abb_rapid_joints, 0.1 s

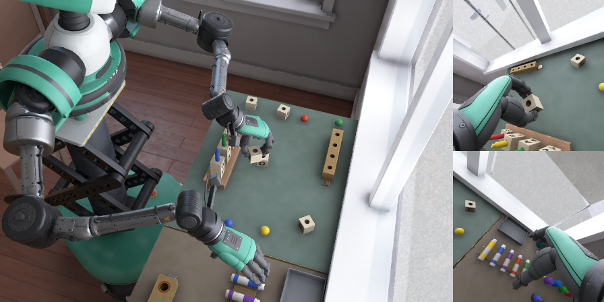R joints 63 63 -47 93 60 -68 24, 602 -358 192, 0 0 -100, 100 0 0, 96, tips 15 -12 123, 21 106 124, 4 106 125, -13 107 122, -28 104 102. L joints 81 15 -81 92 36 -104 100, 542 3 144, 1 1 -100, -85 -52 -1, 29, tips 16 -24 124, 23 -68 126, 6 -68 126, -10 -40 57, -21 -41 52. Torso joints 224. Base. Camera 708 -805 1157, -19 60 -78, 95 31 1
T_ROB_R: MoveAbsJ [63.4,62.8,-46.8,92.9,60.4,-67.6,23.9], vmax, fine, tool0;
T_ROB_R: g_MoveTo 96.0;
T_ROB_R: Set_thumb [15.0,-12.0,123.1];
T_ROB_R: Set_index [21.1,105.7,124.2];
T_ROB_R: Set_middle [4.0,106.3,125.3];
T_ROB_R: Set_ring [-12.5,106.7,121.6];
T_ROB_R: Set_little [-28.1,104.4,102.2];
T_ROB_L: MoveAbsJ [81.2,15.0,-80.9,91.9,36.3,-103.7,100.0], vmax, fine, tool0;
T_ROB_L: g_MoveTo 29.4;
T_ROB_L: Set_thumb [15.6,-23.7,124.3];
T_ROB_L: Set_index [23.4,-68.3,125.6];
T_ROB_L: Set_middle [5.8,-67.8,125.5];
T_ROB_L: Set_ring [-9.8,-40.3,57.2];
T_ROB_L: Set_little [-21.1,-40.5,52.0];
Set_torso [224.4];
Set_base [0.0,0.0,0.0];

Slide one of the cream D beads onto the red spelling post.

T_ROB_R: MoveAbsJ [63.4,62.8,-46.8,93.1,60.4,-67.7,24.0], vmax, fine, tool0;
T_ROB_R: Set_thumb [14.9,-12.0,123.1];
T_ROB_L: MoveAbsJ [83.1,27.0,-78.7,107.3,40.0,-102.0,92.1], vmax, fine, tool0;
T_ROB_L: g_MoveTo 14.4;
T_ROB_L: Set_thumb [16.8,-38.5,120.7];
T_ROB_L: Set_index [22.7,-61.0,123.4];
T_ROB_L: Set_middle [6.3,-59.8,122.3];
T_ROB_L: Set_ring [-10.4,-40.9,56.5];
T_ROB_L: Set_little [-21.1,-41.5,51.2];
